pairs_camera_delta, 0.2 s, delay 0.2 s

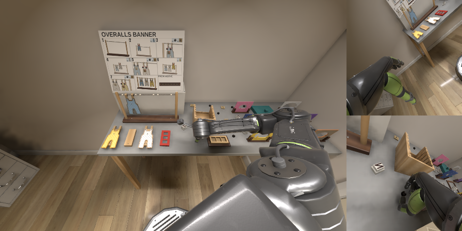R 148 127 670, -1 72 70, 49 -60 63, 13, tips 17 27 107, 18 67 108, 6 43 74, -10 40 66, -21 39 60. L -571 270 186, 1 71 70, -11 70 -71, 96, tips 15 12 123, 21 -106 124, 4 -106 125, -13 -107 122, -28 -104 102. Base. Head -30 44. Camera 563, 0 -72 -69

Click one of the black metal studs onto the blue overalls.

R: position x=+3 y=+7 z=+7 rotation rx=-0.1 ry=-0.2 rz=-0.5 grip=+1 thumb thumb_x=+0 thumb_y=+0 thumb_z=+0 index index_x=+0 index_y=-1 index_z=-1 middle middle_x=+0 middle_y=+0 middle_z=+0 ring ring_x=+0 ring_y=+0 ring_z=+0 little little_x=+0 little_y=+0 little_z=+0 | L: position x=+0 y=+0 z=+0 | base forward=+0 left=+0 turn_left=+0.0
